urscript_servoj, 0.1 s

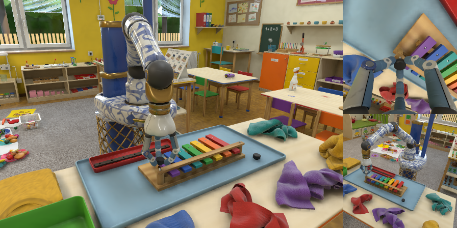R joints 38 50 16 70 -14 63 -110, 565 -283 102, 0 0 -100, 3 100 0, 24, tips 0 -19 146, 17 10 146, -18 10 146. Torso joints 464. Base. Camera 1041 -669 466, -70 63 -34, 67 74 1
servoj([0.6637, 0.8641, 0.2767, 1.2160, -0.2414, 1.0942, -1.9125])
rq_move(213)
set_thumb([0.000, -0.019, 0.146])
set_index([0.017, 0.010, 0.146])
set_middle([-0.018, 0.010, 0.146])
set_torso([0.464])
set_base([0.000, 0.000, 0.0000])

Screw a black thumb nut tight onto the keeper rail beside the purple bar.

servoj([0.6630, 0.8743, 0.2749, 1.2165, -0.2435, 1.0836, -1.9120])
rq_move(239)
set_thumb([0.000, -0.015, 0.145])
set_index([0.010, 0.008, 0.144])
set_middle([-0.012, 0.007, 0.144])
